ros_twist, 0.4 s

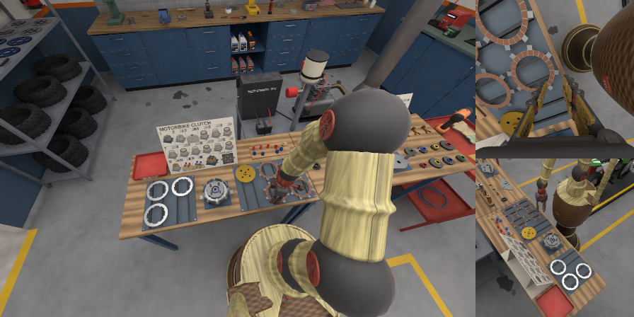R 334 -82 69, 1 2 -100, -93 37 0, 36. Base. Camera 44 176 926, 55 -11 -83, -20 -98 0

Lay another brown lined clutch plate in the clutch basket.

twist: {linear: {x: -0.007, y: -0.025, z: -0.043}, angular: {x: 0.01, y: 0.01, z: -0.04}}
gripper: {position: 0.036}
cmd_vel: {linear: {x: 0.000, y: 0.000}, angular: {z: 0.000}}
